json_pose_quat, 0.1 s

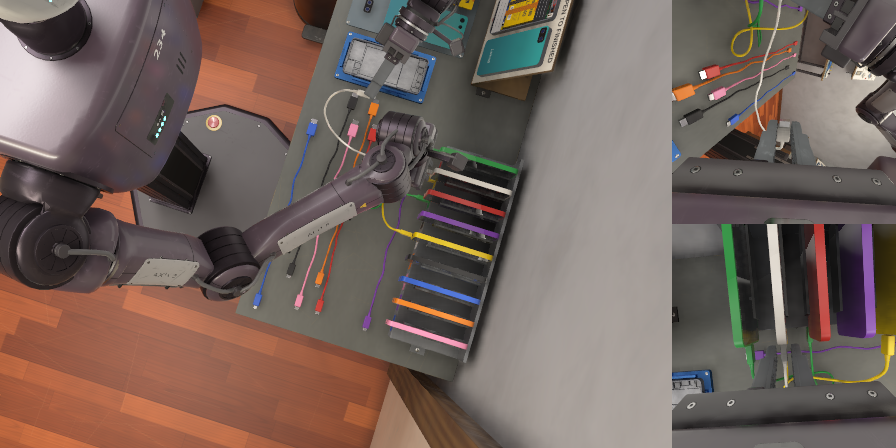R 509 101 104, 31 1 -95, 2 -100 0, 17. L 371 199 161, -27 -87 -41, 1 -42 91, 16. Base. Camera 428 -171 1334, -4 10 -99, 95 31 0
{"right": {"position": [0.509, 0.101, 0.104], "rotation": [0.002, -0.988, -0.008, -0.157], "gripper": 0.017}, "left": {"position": [0.371, 0.199, 0.161], "rotation": [0.533, 0.836, -0.067, -0.116], "gripper": 0.016}, "base": [0.000, 0.000, 0.000]}

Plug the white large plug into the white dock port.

{"right": {"position": [0.507, 0.101, 0.111]}, "left": {"gripper": 0.000}}
